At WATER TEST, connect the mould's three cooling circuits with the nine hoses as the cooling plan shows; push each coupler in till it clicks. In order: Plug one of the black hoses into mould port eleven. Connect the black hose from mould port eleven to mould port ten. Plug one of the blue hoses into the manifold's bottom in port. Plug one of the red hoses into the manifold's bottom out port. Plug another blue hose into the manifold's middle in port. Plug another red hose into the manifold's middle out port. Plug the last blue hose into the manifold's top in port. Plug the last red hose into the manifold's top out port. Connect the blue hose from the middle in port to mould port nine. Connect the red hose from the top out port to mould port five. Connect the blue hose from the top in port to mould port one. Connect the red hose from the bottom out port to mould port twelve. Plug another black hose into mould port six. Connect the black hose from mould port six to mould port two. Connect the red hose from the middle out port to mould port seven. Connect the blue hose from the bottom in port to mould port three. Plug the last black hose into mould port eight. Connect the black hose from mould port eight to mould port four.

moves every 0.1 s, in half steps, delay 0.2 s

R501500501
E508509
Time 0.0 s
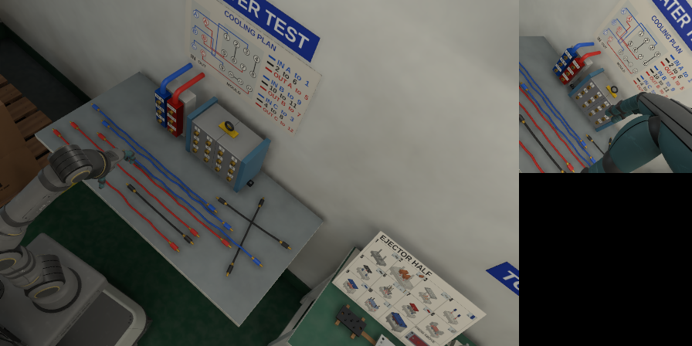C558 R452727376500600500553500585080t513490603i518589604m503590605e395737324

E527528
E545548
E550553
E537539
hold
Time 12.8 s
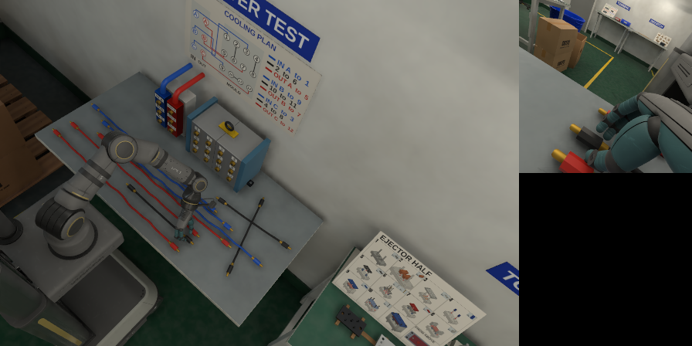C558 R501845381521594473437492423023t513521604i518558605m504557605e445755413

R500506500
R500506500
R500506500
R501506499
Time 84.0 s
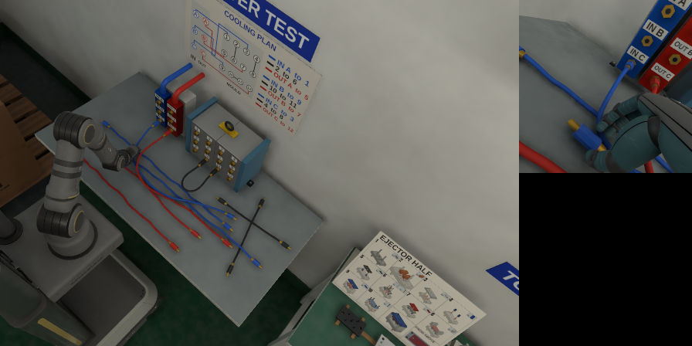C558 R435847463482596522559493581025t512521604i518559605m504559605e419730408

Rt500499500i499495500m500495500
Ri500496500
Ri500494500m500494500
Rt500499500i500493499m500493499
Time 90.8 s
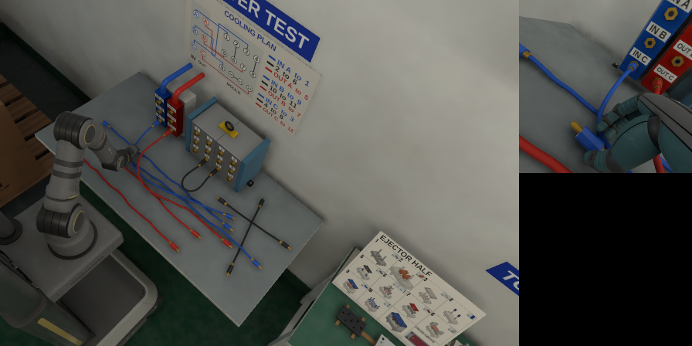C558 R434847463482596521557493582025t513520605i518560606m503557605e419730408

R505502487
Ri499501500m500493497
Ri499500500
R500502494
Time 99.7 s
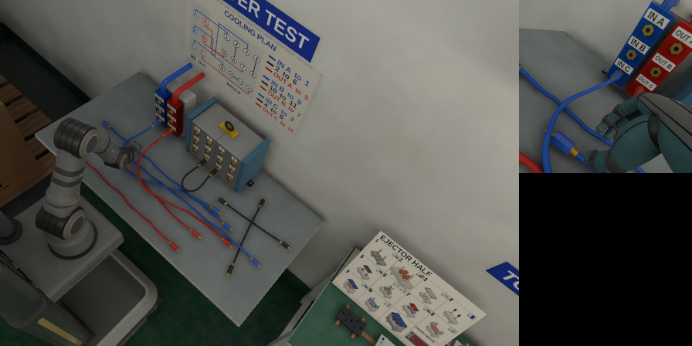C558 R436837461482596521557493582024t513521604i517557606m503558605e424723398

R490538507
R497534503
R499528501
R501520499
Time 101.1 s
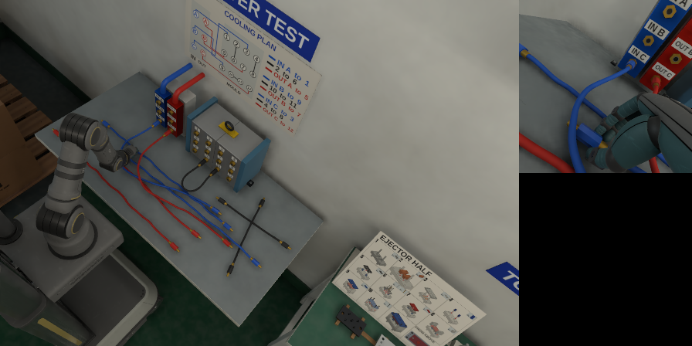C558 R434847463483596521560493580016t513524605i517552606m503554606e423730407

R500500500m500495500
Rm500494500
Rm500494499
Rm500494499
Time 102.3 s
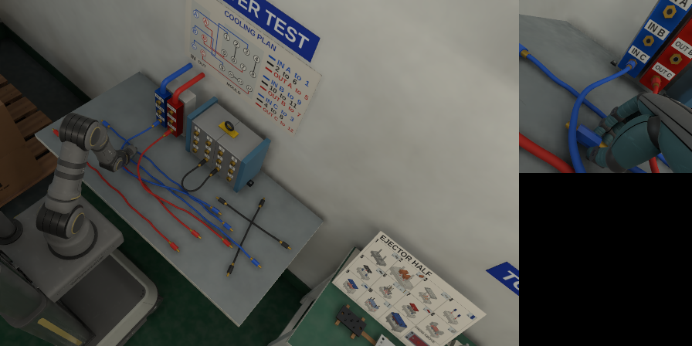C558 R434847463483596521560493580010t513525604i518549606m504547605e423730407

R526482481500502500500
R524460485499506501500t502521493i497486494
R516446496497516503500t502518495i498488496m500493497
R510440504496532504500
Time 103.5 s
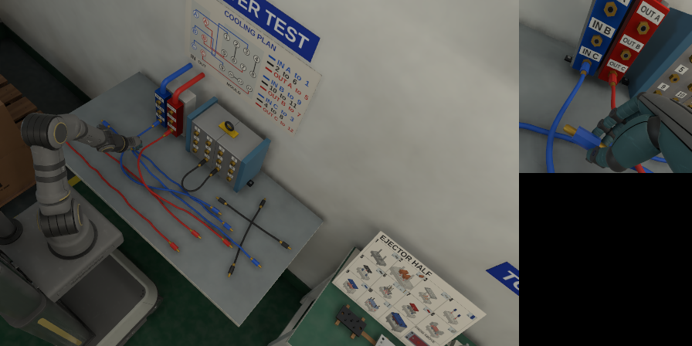C558 R439832465485596522590504544010t511524605i519547606m503546606e396725401

R501472524504520502500
R504482516500524503500i502483493m500490495
R508480523498540507500
R508474531498556510500
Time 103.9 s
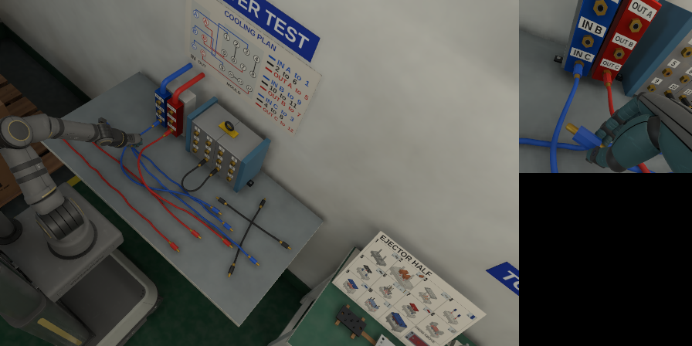C558 R439829468485596525594506532010t511524605i516548606m504545606e374740402

R509470538500570511500
R510470540501574513500
R515472541504574513500
R517476544505574514500
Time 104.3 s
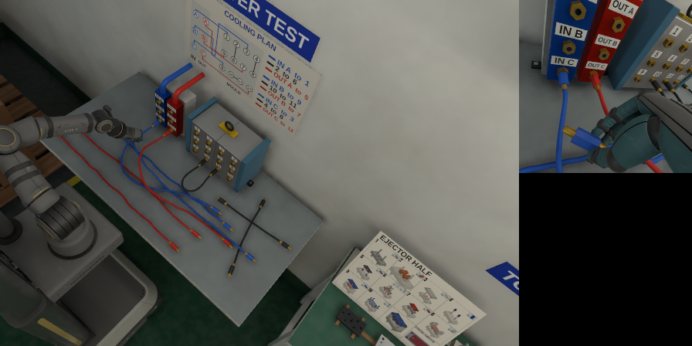C558 R440825474489595529599512499010t510524605i520547606m504546607e366757406

R523482547507572513500
R530488549507568513500
R536494549507556510500
R536498546507544507500
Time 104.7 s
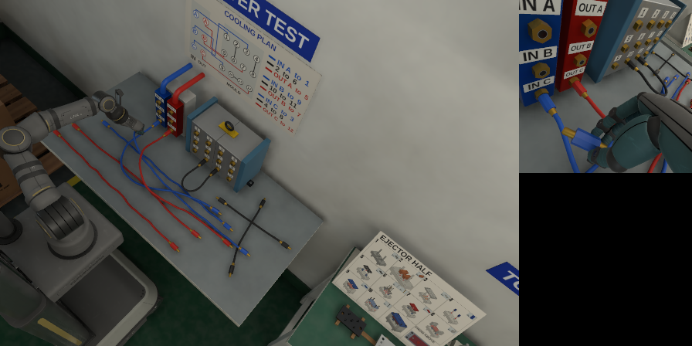C558 R443821482495594535588521457010t510524605i520546606m504546607e374764415

R534500542506526506500
R530500535
R522500523
hold
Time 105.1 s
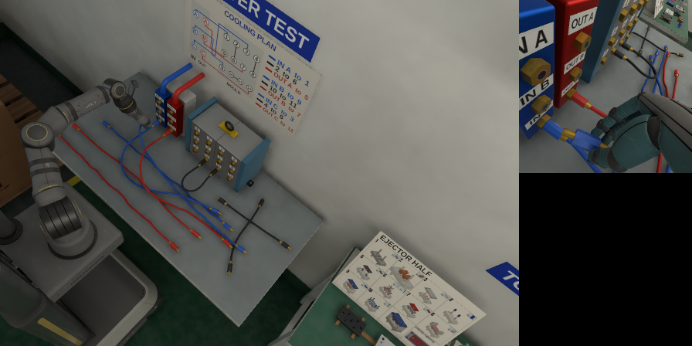C558 R449820491501592538573526437010t509524605i520546606m504547607e386767422

hold
R501498499501500499500
hold
R501498499
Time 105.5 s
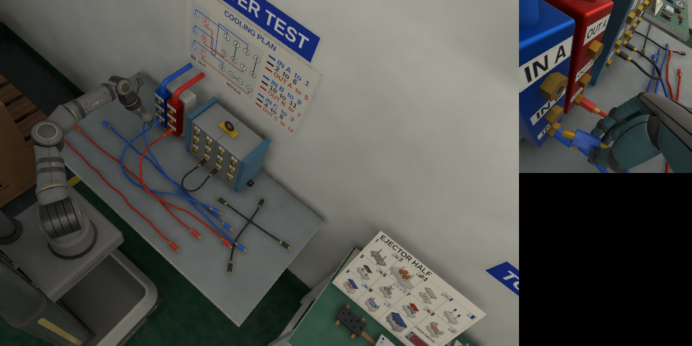C558 R451821493500592539573526437010t509524605i520546606m504547607e388767423

hold
hold
R503500500498510504500
R504500499497522508500
R507502499497530511500
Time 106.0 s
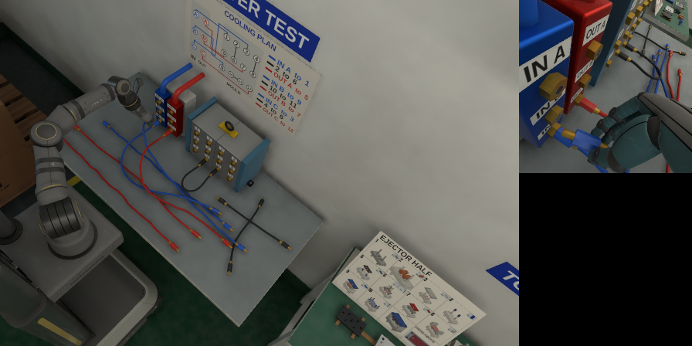C558 R451820493501592539573526437010t509524605i520546606m504547607e388767423

R507502499497530511500
R506500497498520507500
hold
hold
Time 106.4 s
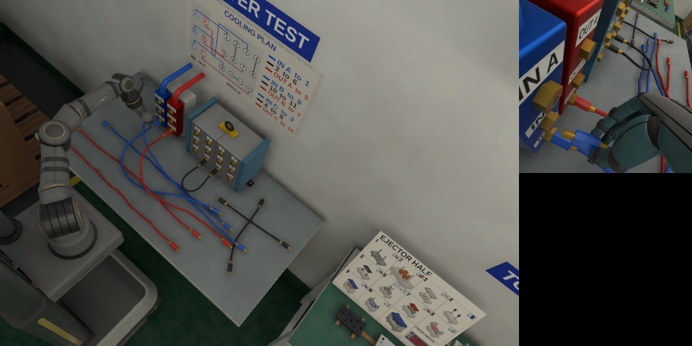C558 R452821493502593537560529425009t509524605i520546606m504547607e395768425

hold
hold
R504500504500504503500
R508500509503508506500
R511500512503508506500
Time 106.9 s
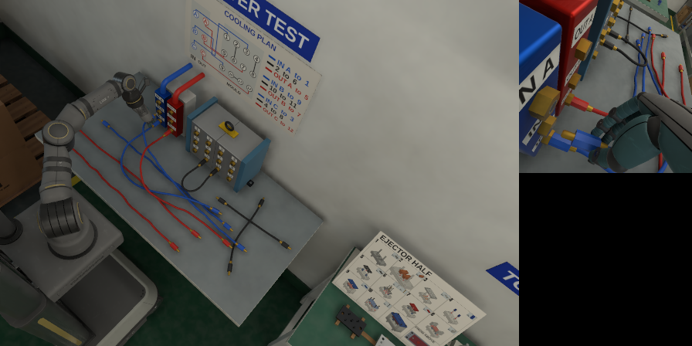C558 R452821493502593537558529424009t509524605i520546606m504547607e396768425

R511498509
R508498506
R506498506
R507500507
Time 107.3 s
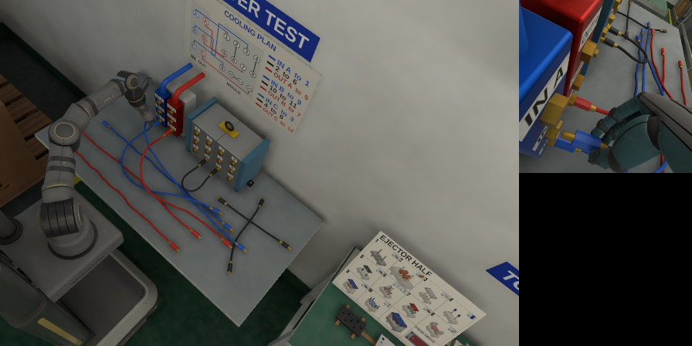C558 R453821495501593538554531422009t509524605i520546606m504547607e401768426

R508500506
R507500504
hold
hold
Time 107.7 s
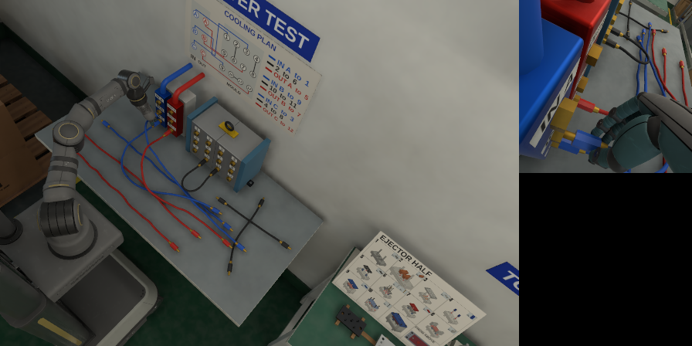C558 R454821496501593538554531422009t509525605i520546606m504547607e403769427

hold
R507498504501490499500
R510498507504478496500
R512498510506470494500e472504496
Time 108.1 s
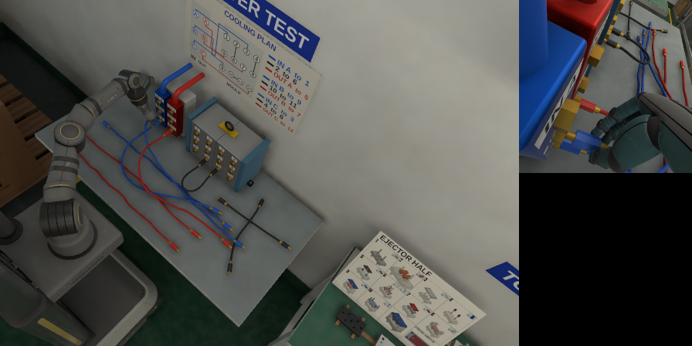C558 R454821496501593538555531423009t508525605i520546606m504547607e403769427

R511498512506470494500e473502495
R511498514504478493500
R512498519
R512498522
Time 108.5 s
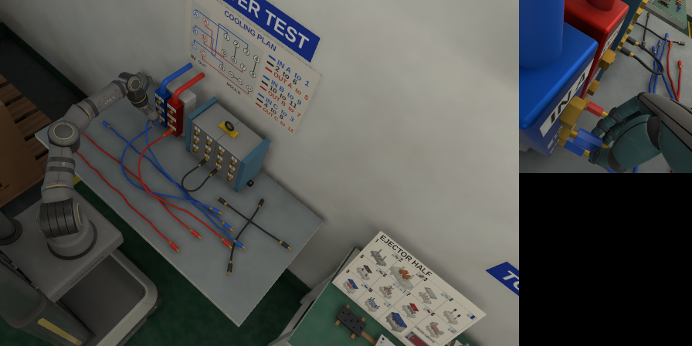C558 R456821497497592540568531434009t509525605i520547606m504547607e399769426

R512498522
R511498520
R505500514
R501500504503498500500
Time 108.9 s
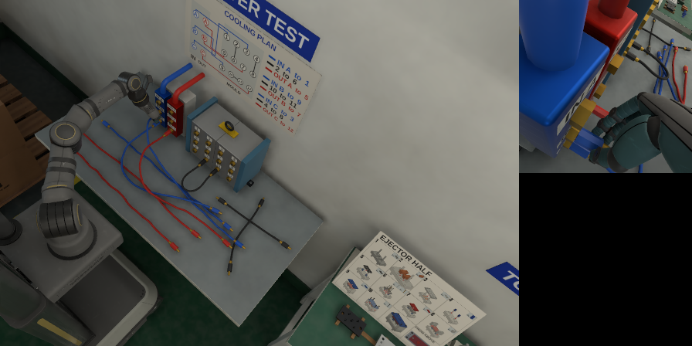C558 R456821498497592540569530434009t508525604i520548606m503547607e401769426

R497502494
R497502491
hold
hold
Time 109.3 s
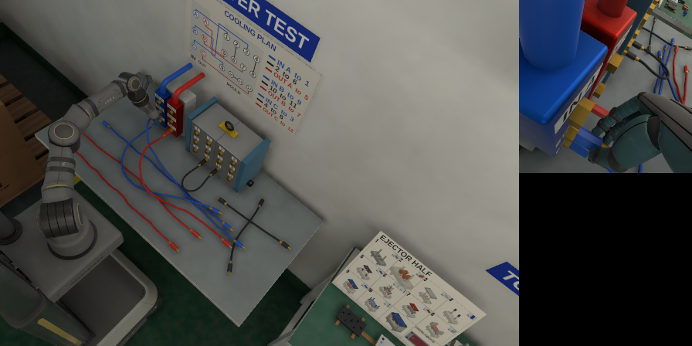C558 R456821498497591541569531435010t510525605i520548606m504546607e398768426

hold
Rt502520494i497487495m500492496
Rt501507499i499496499m500497499
Rt500499500i500501500m500501500
Rt500499500i500501500
Rt500499500i500502500m500502500
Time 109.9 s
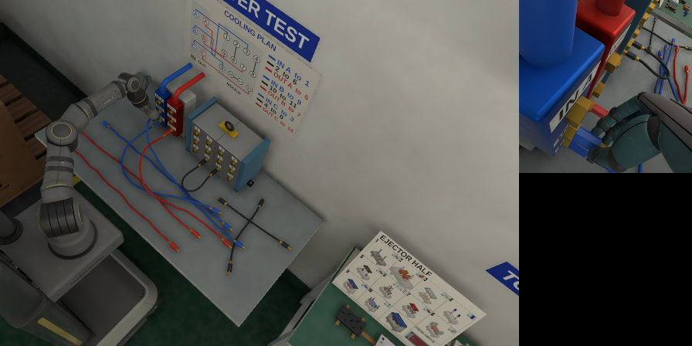C558 R456821498497591541570531435011t511523605i521548606m504547607e398768426

Rt500498499i500502499m500503499
R501500499t500496499i500507499m500507499
Rt501494499i499509499m500510499
Rt501497500i498507500m500508499
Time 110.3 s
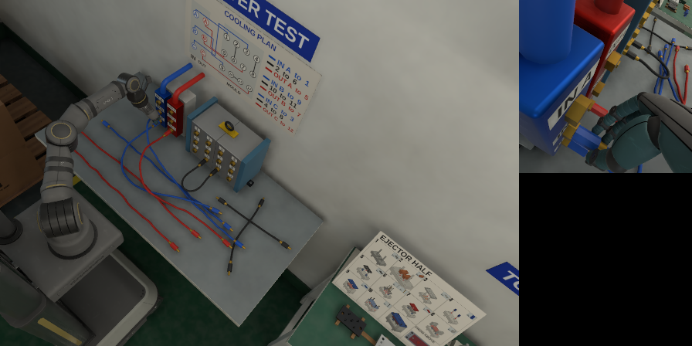C558 R456821498497591541570531435017t511521605i521552606m504550606e398768426

Rt502501500i498503500
R500496497t501503500i498500500
R490478487t501503500
R478458474499496499500
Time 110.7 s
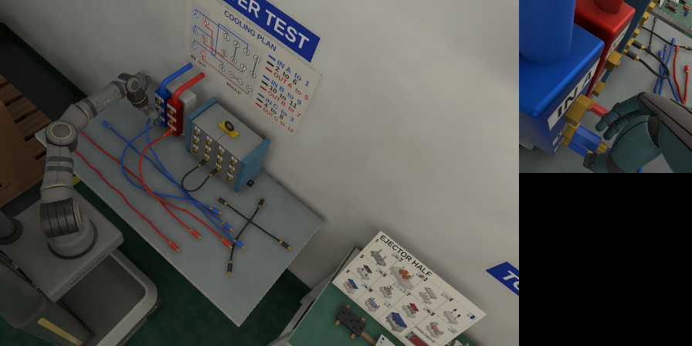C558 R456821498497591541570531435026t512519604i519558606m504558605e398768426

R459446457497482497500m500499500
R439452445494466494500
R414468444493448490500e383466438
R396484455490438487500e386478426
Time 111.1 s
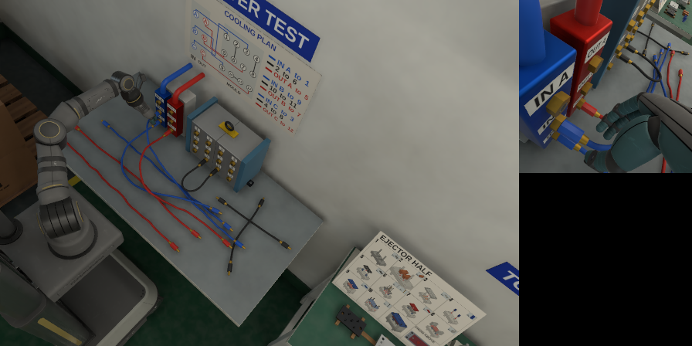C558 R449813491495592540576529442024t513521604i518558605m504558605e386762421

R387496475492432486500e401484425
R388504490493430484500e421490432
R390508500495428483500
R392508506496428482500
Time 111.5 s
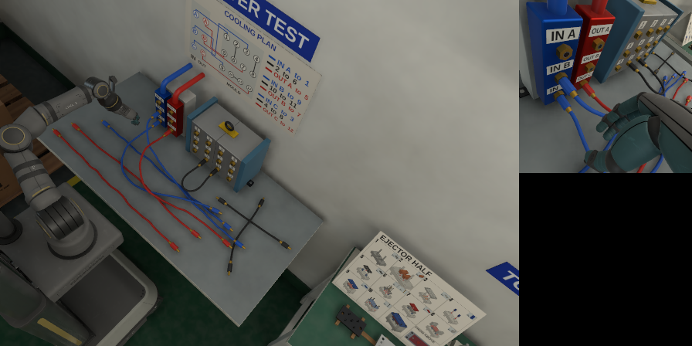C558 R430812486488594532595520476024t513521604i518558605m504557605e368758408

R394512507498428483500
R397516507500428483500
R395524506505428485500
R395534506506428486500
